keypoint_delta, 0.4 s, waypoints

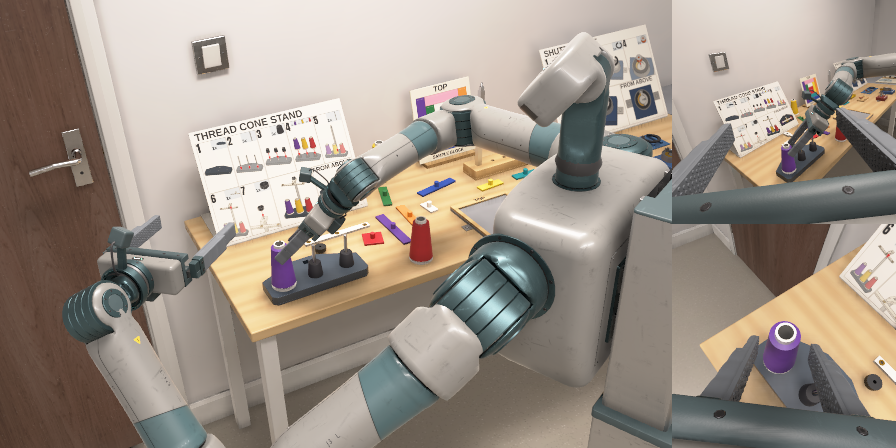R -163 894 1356, -61 76 23, 35 0 94, 62. L -279 625 1025, 32 9 94, 95 -3 -32, 128. Base. Camera 1019, -3 52 85, 100 6 0

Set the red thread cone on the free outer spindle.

R655474562514504462479505471 L500500500 B500500500
